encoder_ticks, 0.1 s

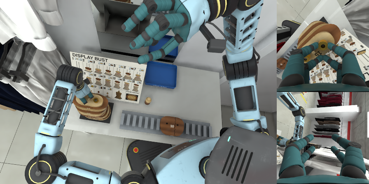R joints 115 2 -39 62 117 -73 -13, 366 142 766, -12 96 -25, -2 25 97, 44, tips 19 -30 131, 19 30 131, -19 30 131, -19 -30 131. L joints 91 61 -81 95 91 -99 -126, 493 320 272, 0 0 -100, 94 34 0, 17, tips 18 17 130, 19 -17 131, -19 -5 127, -19 6 127. Torso joints 730. Base. Camera 203 226 1006, 28 -20 -94, -35 -93 9
3352,2071,1599,2753,3379,1219,1900,44,19,-30,131,19,30,131,-19,30,131,-19,-30,131,3078,2746,1126,3134,3084,917,614,17,18,17,130,19,-17,131,-19,-5,127,-19,6,127,730,0,0,2048

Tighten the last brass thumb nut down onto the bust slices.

3352,2072,1600,2754,3379,1219,1901,45,19,-30,131,19,30,131,-19,30,131,-19,-30,131,3078,2745,1126,3131,3085,916,624,3,18,13,129,19,-11,129,-19,-2,126,-19,3,126,730,0,0,2048
